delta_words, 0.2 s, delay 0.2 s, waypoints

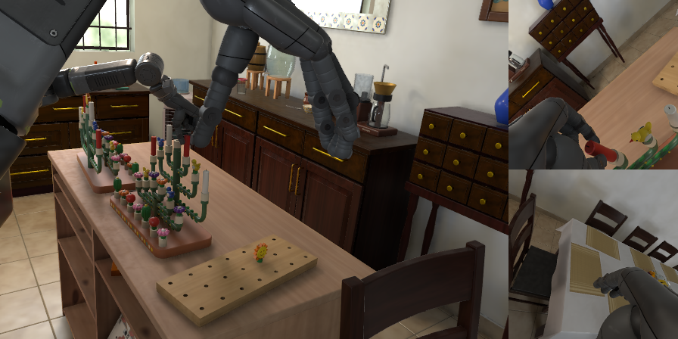R 21 102 378, 0 100 0, 98 0 17, 96, tips 15 -12 123, 21 106 124, 4 106 125, -13 107 122, -28 104 102. L -162 360 1217, 0 100 0, -88 0 -47, 4, tips 15 -33 124, 16 -60 125, 6 -46 63, -10 -43 56, -22 -42 51. Base. Camera 637, 3 34 94, 100 -8 0

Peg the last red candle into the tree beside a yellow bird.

R right 0 tipaway 0 L up 8 away 1 tipaway 0 open 8t500506500i499493500m500501500r500500500l501501501 B500500500
